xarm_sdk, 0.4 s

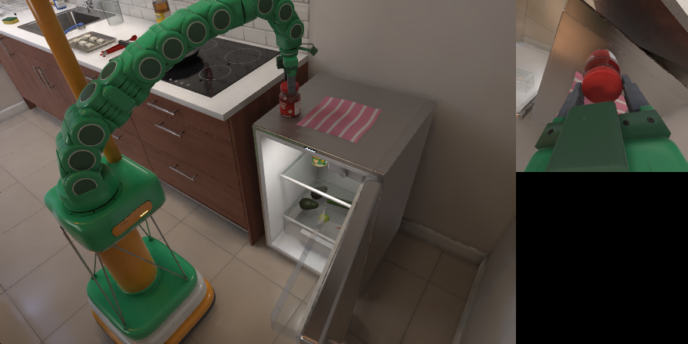R 319 742 979, 0 -1 -100, -69 72 0, 71. Camera 995 -222 1601, -51 55 -67, 78 62 -9
arm.set_servo_cartesian([319.1, 741.6, 978.8, -179.9, -0.3, -136.2])
arm.set_gripper_position(639)

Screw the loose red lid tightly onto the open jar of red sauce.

arm.set_servo_cartesian([318.3, 740.4, 969.4, -180.0, 0.0, -161.0])
arm.set_gripper_position(549)
